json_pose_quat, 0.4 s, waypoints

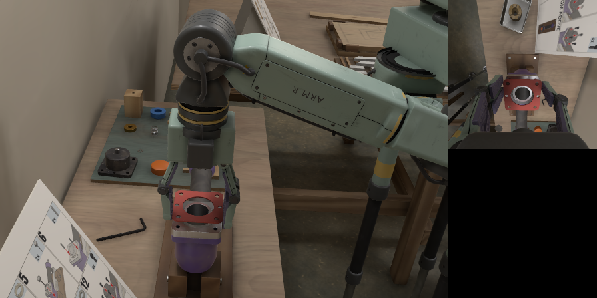R 697 182 190, 0 0 -100, 94 -34 0, 71. Camera 898 758 666, -32 -79 -52, -94 34 6
{"arm": {"position": [0.697, 0.182, 0.190], "rotation": [0.000, 0.819, 0.574, 0.001], "gripper": 0.071}}

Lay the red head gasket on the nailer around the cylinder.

{"arm": {"position": [0.697, 0.182, 0.176], "rotation": [0.001, 0.821, 0.571, 0.000], "gripper": 0.062}}
